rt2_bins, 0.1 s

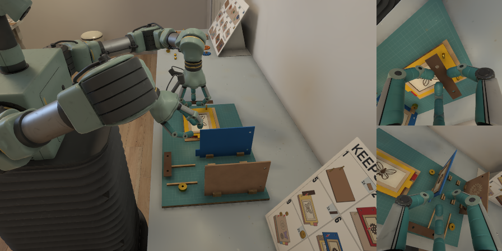R 488 -51 139, 72 0 -70, 0 -100 0, 27, tips 0 -21 146, 19 11 147, -18 10 146. L 507 176 67, 0 -1 -100, 5 100 -1, 25, tips 0 25 133, 16 -10 132, -16 -10 131. Base. Camera 442 -667 626, 4 79 -62, 100 -7 -2

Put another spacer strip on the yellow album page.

0 128 128 128 128 128 128 206 128 128 128 128 128 128 128 128 128 128 128 126 128 128 128 236 128 128 128 128 128 128 128 128 128 128 128 128
